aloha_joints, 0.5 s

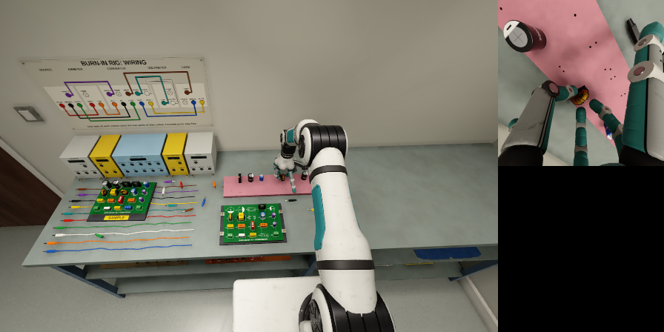R joints 2 66 68 0 46 -92, 718 -21 50, 0 0 -100, 0 100 0, 29, tips 0 -23 147, 111 -36 131, 13 19 147, -13 18 147, -109 -35 133. Torso joints 828. Base. Camera 23 184 921, 66 -3 -75, -4 -100 0
[0.034, 1.144, 1.192, 0.003, 0.805, -1.611, 0.19, 0.000, -0.023, 0.147, 0.111, -0.036, 0.131, 0.013, 0.019, 0.147, -0.013, 0.018, 0.147, -0.109, -0.035, 0.133, 0.828, 0.000, 0.000, 0.000]

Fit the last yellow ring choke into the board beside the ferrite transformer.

[0.035, 1.162, 1.185, 0.003, 0.794, -1.611, 0.06, 0.000, -0.012, 0.147, 0.113, -0.037, 0.129, 0.007, 0.009, 0.146, -0.008, 0.011, 0.147, -0.114, -0.037, 0.128, 0.828, 0.000, 0.000, 0.000]
